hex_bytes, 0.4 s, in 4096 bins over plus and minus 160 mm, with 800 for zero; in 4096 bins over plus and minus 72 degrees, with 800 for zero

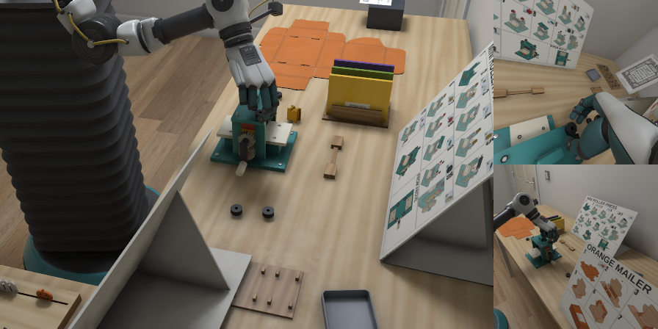R 19 581 937, 1 100 1, 47 1 -88, 30, tips 15 24 124, 24 69 125, 6 69 125, -10 41 66, -21 39 59. Base. Camera 720, -1 61 79, 100 1 0

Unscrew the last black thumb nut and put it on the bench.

8068048037FE803CDDCC280C8278018017948018007A9800800800800800800800800800800
